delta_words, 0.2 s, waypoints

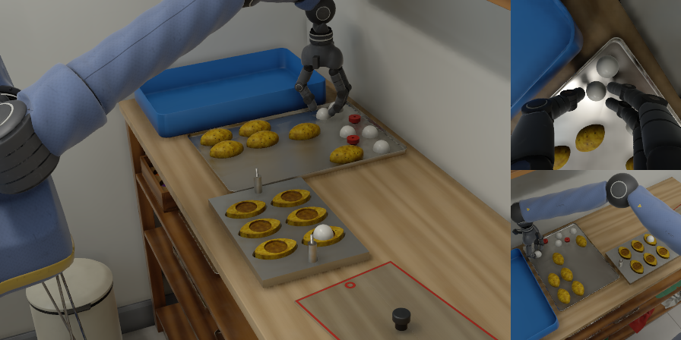R 124 921 2072, 1 100 0, 91 0 -41, 36, tips 0 -30 177, 15 28 178, -15 29 178. Base. Camera 958, -3 47 88, 100 6 0

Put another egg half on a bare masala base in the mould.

R down 10 tipaway 0 open 1t500500500i500500500m500500501 B500501500
